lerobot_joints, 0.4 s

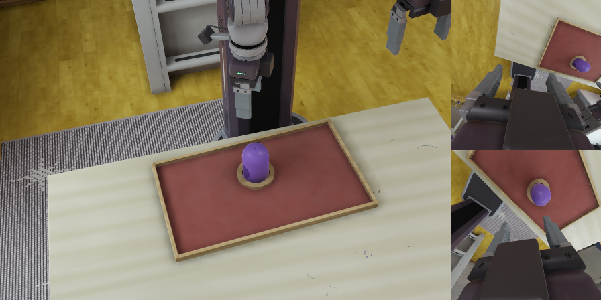R joints 12 42 18 117 3 2 -67, 377 -245 182, 1 -1 -100, 79 -61 1, 72. L joints -20 38 7 97 -1 38 20, 475 57 304, 0 0 -100, 0 -100 0, 94. Torso joints 884. Base. Camera 1114 -546 954, -62 20 -76, 37 93 -5
{"right_j1.pos": 12.0, "right_j2.pos": 42.4, "right_j3.pos": 18.1, "right_j4.pos": 116.6, "right_j5.pos": 2.7, "right_j6.pos": 1.9, "right_j7.pos": -67.1, "right_grip.pos": 77, "left_j1.pos": -19.5, "left_j2.pos": 37.8, "left_j3.pos": 7.2, "left_j4.pos": 97.1, "left_j5.pos": -0.9, "left_j6.pos": 37.7, "left_j7.pos": 20.2, "left_grip.pos": 100, "t1.pos": 884.2, "forward.pos": 0.0, "left.pos": 0.0, "turn_left.pos": 0.0}

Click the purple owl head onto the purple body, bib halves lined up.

{"right_j1.pos": 11.8, "right_j2.pos": 42.5, "right_j3.pos": 18.2, "right_j4.pos": 116.6, "right_j5.pos": 2.7, "right_j6.pos": 1.8, "right_j7.pos": -66.8, "right_grip.pos": 77, "left_j1.pos": -19.5, "left_j2.pos": 37.7, "left_j3.pos": 7.3, "left_j4.pos": 97.2, "left_j5.pos": -0.9, "left_j6.pos": 37.6, "left_j7.pos": 20.2, "left_grip.pos": 100, "t1.pos": 884.2, "forward.pos": 0.1, "left.pos": 0.1, "turn_left.pos": 0.0}
